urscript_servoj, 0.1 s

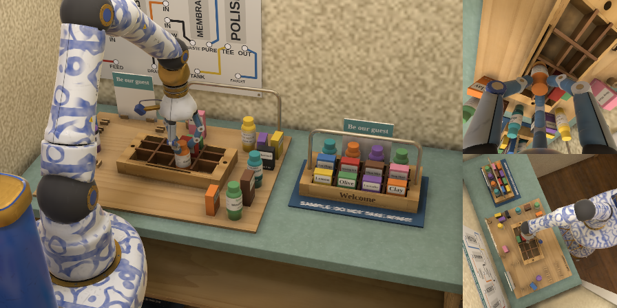R joints -1 26 -12 110 7 45 -12, 488 -66 111, 1 0 -100, 100 -5 1, 28, tips 0 -22 146, 18 11 147, -19 11 146. Torso joints 536. Base. Camera -830 -599 1091, 78 24 -58, 27 -96 -3
servoj([-0.0159, 0.4491, -0.2066, 1.9163, 0.1268, 0.7803, -0.2053])
rq_move(206)
set_thumb([0.000, -0.022, 0.146])
set_index([0.018, 0.011, 0.147])
set_middle([-0.019, 0.011, 0.146])
set_torso([0.536])
set_base([0.000, 0.000, 0.0000])

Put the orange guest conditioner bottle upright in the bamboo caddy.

servoj([-0.0173, 0.4406, -0.2081, 1.9134, 0.1242, 0.7913, -0.2032])
rq_move(201)
set_thumb([0.000, -0.024, 0.146])
set_index([0.021, 0.012, 0.147])
set_middle([-0.021, 0.012, 0.146])
